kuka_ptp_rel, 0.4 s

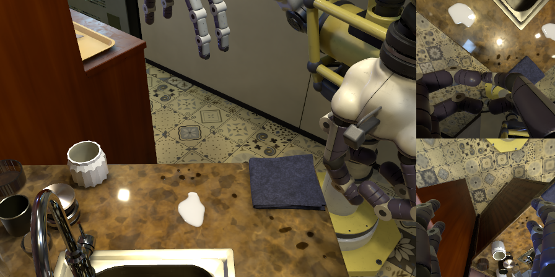R joints 151 22 -118 80 -40 98 131, 649 -187 1069, 0 0 -100, -13 99 0, 202, tips 29 -117 235, 29 116 235, -29 116 235, -29 -116 235. L joints 153 39 -125 85 -49 100 -45, 668 408 1036, 2 -1 -100, 16 -99 1, 0, tips 0 1 234, 29 -19 174, -29 -18 173, -29 18 173. Torso joints 300. Camera 1079 615 1505, -40 -63 -67, -85 53 0

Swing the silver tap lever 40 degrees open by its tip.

R: PTP_REL {A1 0.09, A2 -0.02, A3 0.03, A4 0.03, A5 0.02, A6 0.03, A7 0.05}
L: PTP_REL {A1 -4.40, A2 -3.64, A3 4.57, A4 -1.56, A5 -4.28, A6 -6.80, A7 10.82}
L: SET_thumb({thumb_x 0.1, thumb_y -0.6, thumb_z 1.0})
L: SET_index({index_x 0.0, index_y 1.1, index_z -1.0})
